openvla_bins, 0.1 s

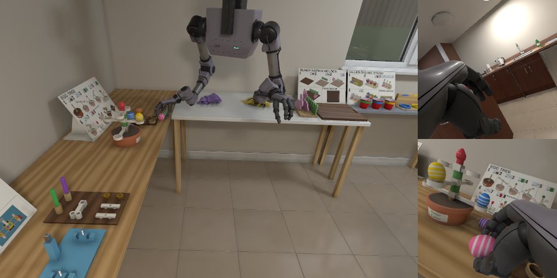R -304 -149 1580, -33 94 6, -91 -30 -27, 37, tips 15 19 124, 23 71 126, 5 71 125, -12 43 56, -28 39 51. L 330 -91 1098, 4 98 -18, -34 19 92, 41, tips 15 -19 124, 23 -75 126, 5 -74 125, -11 -40 66, -27 -38 59. Base. Camera 733, 4 -87 -48

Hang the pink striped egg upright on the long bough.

129 133 115 134 118 134 60 128 128 128 128 128 128 128 128 128 128 128 128 128 128 128 128 128 128 128 128 128 108 128 128 128 128 128 128 128 128 128 128 128 128 128 128 128 128 128 128
